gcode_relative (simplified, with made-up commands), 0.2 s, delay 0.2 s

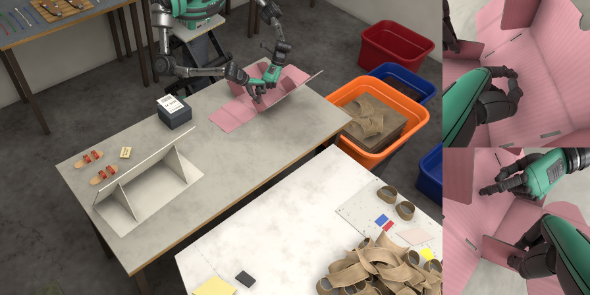R 558 -117 80, 52 -1 -85, -1 100 -1, 0, tips 15 40 124, 17 52 126, 6 45 63, -10 43 56, -22 42 51. L 482 35 22, -3 17 -98, -15 97 17, 0, tips 33 -78 95, 30 -111 121, 5 -40 64, -10 -38 58, -22 -38 54. Base. Camera 1417 -1198 1341, -47 45 -76, 69 72 1

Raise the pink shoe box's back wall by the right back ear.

T1 G91 G1 X-9.2 Y-0.5 Z-6.7 A0.1 B-2.0 C-0.1 S0.0
T2 M100 (index) -1.1 0.0 0.0
